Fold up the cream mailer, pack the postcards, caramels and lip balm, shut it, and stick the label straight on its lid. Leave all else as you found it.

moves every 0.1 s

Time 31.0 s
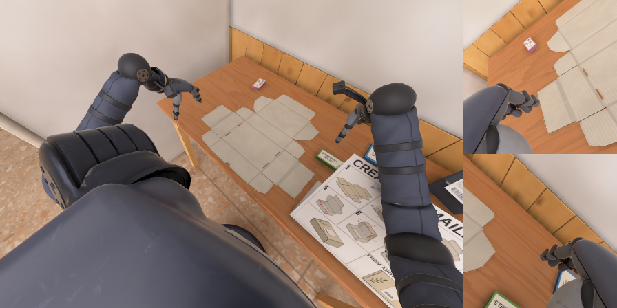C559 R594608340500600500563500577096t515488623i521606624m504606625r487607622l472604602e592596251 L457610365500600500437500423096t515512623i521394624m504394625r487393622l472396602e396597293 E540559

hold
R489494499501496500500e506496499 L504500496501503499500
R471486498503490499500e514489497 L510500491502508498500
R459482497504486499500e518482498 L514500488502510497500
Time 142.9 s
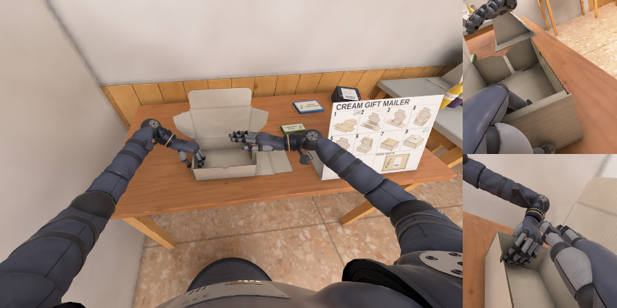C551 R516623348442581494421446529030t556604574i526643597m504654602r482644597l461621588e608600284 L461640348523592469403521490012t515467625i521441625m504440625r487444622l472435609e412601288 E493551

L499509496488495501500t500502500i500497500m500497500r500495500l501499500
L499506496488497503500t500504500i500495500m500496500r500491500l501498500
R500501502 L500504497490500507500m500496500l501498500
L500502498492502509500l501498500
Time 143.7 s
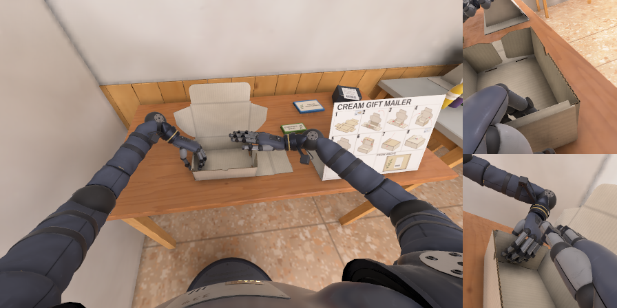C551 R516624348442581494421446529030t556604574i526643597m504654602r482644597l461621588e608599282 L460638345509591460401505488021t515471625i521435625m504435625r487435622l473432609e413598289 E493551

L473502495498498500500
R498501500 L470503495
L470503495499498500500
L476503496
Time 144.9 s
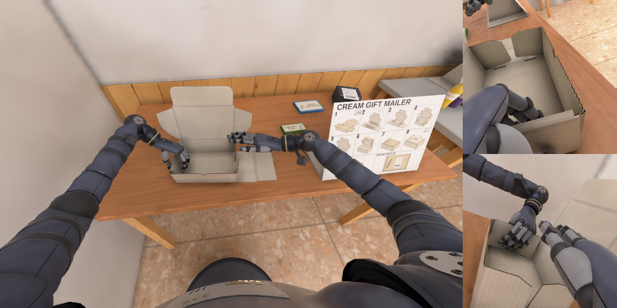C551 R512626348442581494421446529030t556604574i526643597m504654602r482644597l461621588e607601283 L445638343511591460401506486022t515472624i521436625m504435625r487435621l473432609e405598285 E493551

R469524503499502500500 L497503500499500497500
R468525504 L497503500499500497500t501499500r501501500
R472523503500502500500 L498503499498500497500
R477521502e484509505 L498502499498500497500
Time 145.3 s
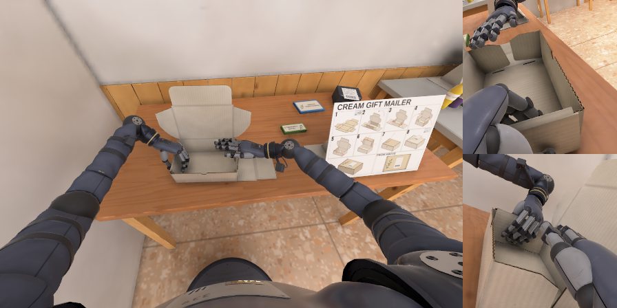C551 R500637349442581495422446532030t556604574i526643597m504654602r482644597l460621588e598607286 L445638343515590460401510487021t515472624i521436625m504435625r488435622l473432609e405598285 E493551

R485519501 L498503499499500498500t500499500
R492516501 L498503500499500498500
R497515500 L498503500498500497500
R500517500 L498503500498500497500
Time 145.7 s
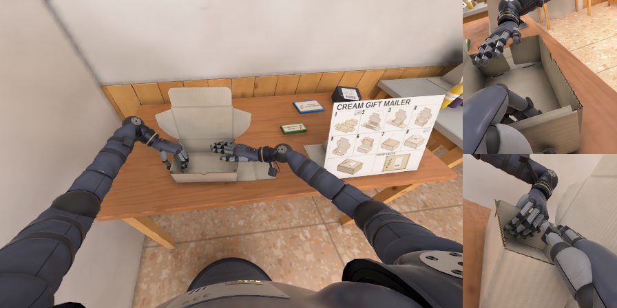C551 R496641350441581497422445531029t555604574i526643597m504654602r482644597l462622586e593610287 L444638343517590460402514488021t515472624i521436625m504435625r488435622l473432609e405598286 E493551

R502518500 L498503500499500497500
R502521499497500499500l498501498 L497503501499500497500t500499500
R503524498l497501498 L497503502498500497500
R503527497l496500498 L497504502498500497500
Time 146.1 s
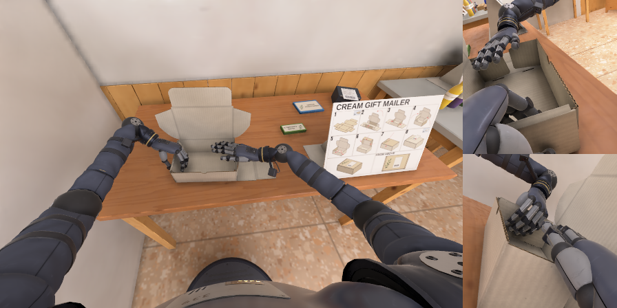C551 R497642351442582498422445530029t554605574i526643597m504654602r482644597l463624584e593610287 L444638343520589460402518490022t515472624i521436625m504435625r488434622l473432609e406598287 E493551

hold
R500526496t503499500l495499499 L497504502499499499500r499502500
Rl495498500
Rt504498500l494498500 Lt500498500
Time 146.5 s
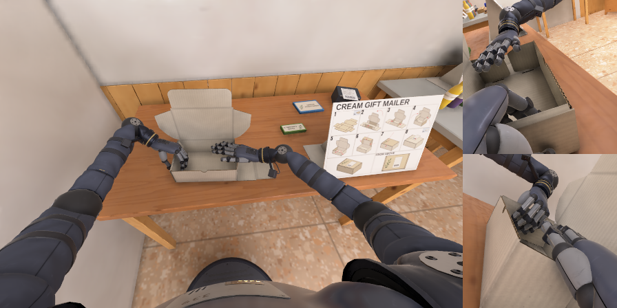C551 R497643351443582499422445529029t555604574i526643597m504654602r482644597l462626582e593610287 L444638343521589460402519490021t515471624i521436625m504435625r487435622l473432609e406598287 E493551

Rl494498500 Lr500501499
Rl494498500
Rt503498501l495498499 Lr501501499
Rt502499501l495499499 Lt500498500l500504500
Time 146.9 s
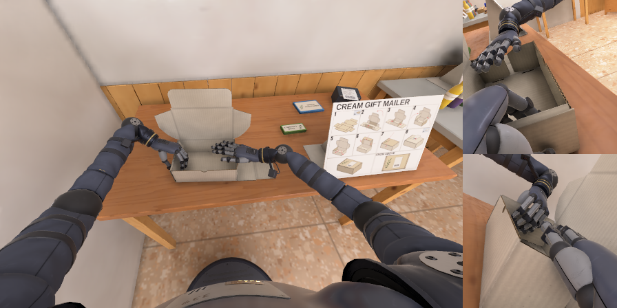C551 R497643351443582499422445530029t555604574i526643597m504654602r482644597l458626580e593610287 L444638343521589460402519490021t515471625i521436625m504435625r487435621l473432609e406598287 E493551

Rt503499501l496499499 L497507502498498499500t501491498i500504499m500502500l500506500
Rt501499501l498498500 L497510502498497499500t501485496i500507498m500503499
Rt500499501l499497502 L497514502498497500500t502482494i500508497m500504498r500502500l500502500
Rt501499501l500497503 L497517502t501485495i500505499m500502499r500501500l501502500
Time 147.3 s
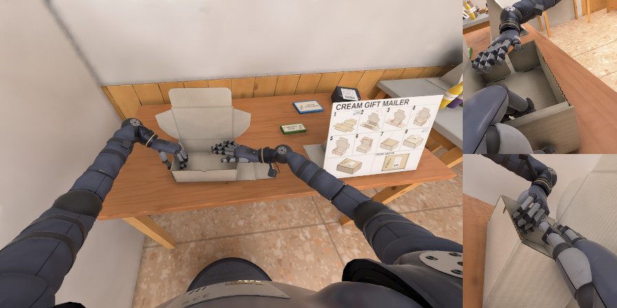C551 R497644351443582497422446531031t559602574i526643597m504654602r482644597l456624579e593610288 L444638344521590462402519490014t516468624i521440624m504438624r488436621l472437609e406598287 E493551

R501522500497500501500t499500501l500498504 L497519501t500488497i500502500
Rl500498504 L498521501t499490497m500499501r500501500
Rl501497505 L498522501
R499522499t498501500l501497505 L498522500t498492498i500500499
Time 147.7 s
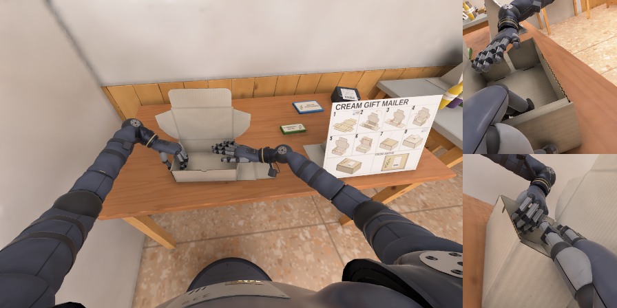C550 R497644352443582498422446531030t557603575i526643597m504654602r482644597l458624581e592610288 L444639345520592465402519491015t518468624i521440624m504438625r488437621l472438610e406598288 E493551

Rl502497504 Lt497493498i500499500m500499500
Rl501497504 Lt497494499
Rt500499500l501497504 Lt498492498
Rl500497504 Lt498489497i500502499m500501500
